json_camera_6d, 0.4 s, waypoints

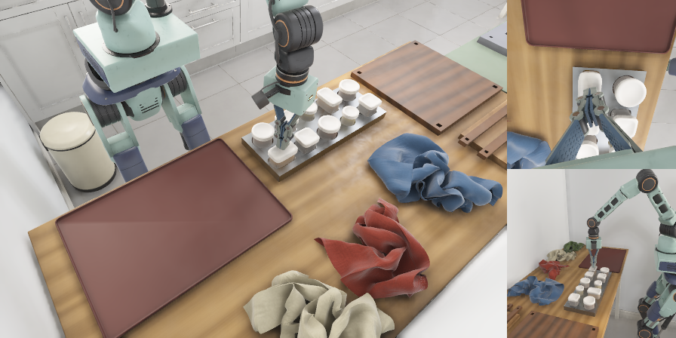R 71 -67 799, -2 63 78, -82 -45 35, 0. Base. Camera 669, 2 -62 -78
{"arm": {"position": [0.071, -0.067, 0.799], "rotation": [-0.572, 0.630, -0.526, -0.820, -0.453, 0.349], "gripper": 0.000}, "base": [0.000, 0.000, 0.000]}

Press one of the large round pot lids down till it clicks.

{"arm": {"position": [0.028, -0.113, 0.834], "rotation": [-0.341, 0.727, -0.596, -0.940, -0.276, 0.201], "gripper": 0.001}, "base": [0.000, 0.000, 0.000]}
